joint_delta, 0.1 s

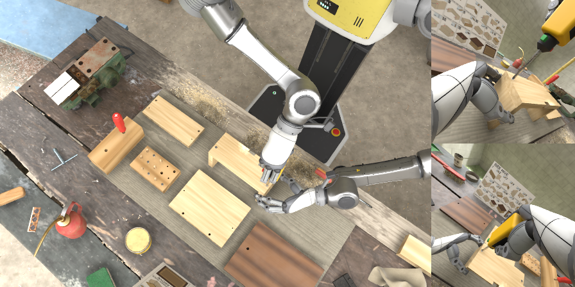R joints 101 26 -101 109 53 -69 111, 614 112 1076, 2 1 -100, 99 11 2, 35, tips 14 24 133, 27 75 135, 8 76 135, -12 46 60. L joints 24 49 -60 94 17 8 107, 598 116 891, -3 -94 -33, -100 3 0, 85, tips 10 0 134, 26 -103 137, 7 -100 136, -10 -101 132. Torso joints 810. Base. Camera 999 182 2055, -33 -23 -92, -61 79 2

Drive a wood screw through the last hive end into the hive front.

R511505512506518486500485t505544482i496476492m498478491r501500500 L491497511506496491496485t490452493i499515502m499518499r500508500 B500500500
